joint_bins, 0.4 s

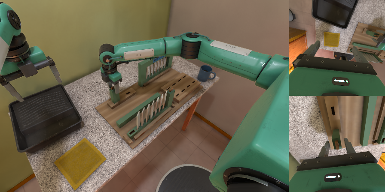R joints 85 4 -91 58 -93 87 -35, 706 32 134, -1 0 -100, -100 2 1, 50. L joints 104 43 -89 77 98 -103 35, 680 319 352, 0 0 -100, 0 -100 0, 110. Torso joints 604. Camera 201 340 701, 45 -50 -74, -72 -70 3

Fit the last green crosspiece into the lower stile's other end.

123 127 126 126 125 123 128 116 128 128 128 128 128 128 128 255 128
